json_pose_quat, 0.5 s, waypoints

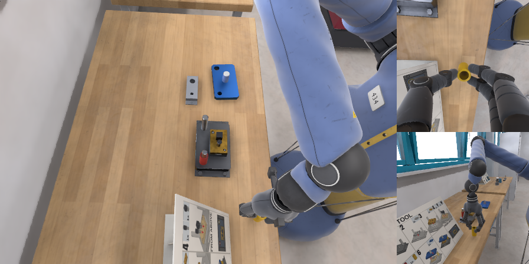R 513 210 79, 0 0 -100, -99 14 0, 20, tips 0 -22 176, 15 21 178, -15 20 178. Base. Camera 728 304 801, -8 -45 -89, -99 11 4
{"arm": {"position": [0.513, 0.210, 0.079], "rotation": [0.001, -0.657, 0.754, 0.001], "gripper": 0.020, "thumb": [0.000, -0.022, 0.176], "index": [0.015, 0.021, 0.178], "middle": [-0.015, 0.020, 0.178]}, "base": [0.000, 0.000, 0.000]}

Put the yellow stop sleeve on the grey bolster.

{"arm": {"position": [0.513, 0.210, 0.101], "rotation": [0.000, -0.657, 0.754, 0.000], "gripper": 0.004, "thumb": [0.000, -0.009, 0.171], "index": [0.015, 0.011, 0.174], "middle": [-0.015, 0.008, 0.174]}}
